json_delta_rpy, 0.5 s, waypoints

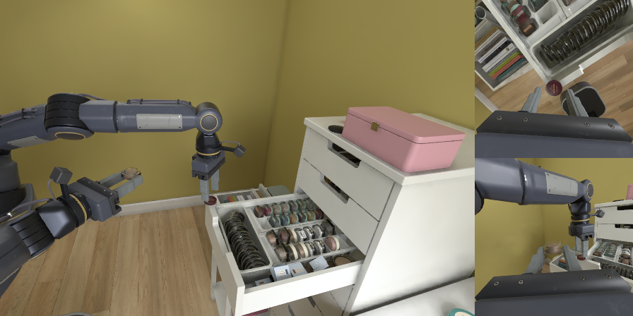R 449 -51 1057, 74 67 4, 67 -74 0, 37. L 654 -13 964, 5 -1 -100, -64 -77 -2, 50. Camera 507 -631 1393, 30 84 -45, 95 -31 7

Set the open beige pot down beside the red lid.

{"right": {"position": {"x": -0.3, "y": 0.0, "z": 0.1}, "grip": 0.25}, "left": {"position": {"x": -24.5, "y": -0.6, "z": 100.4}, "rotation": {"roll": -3.3, "pitch": -2.5, "yaw": -0.6}}}
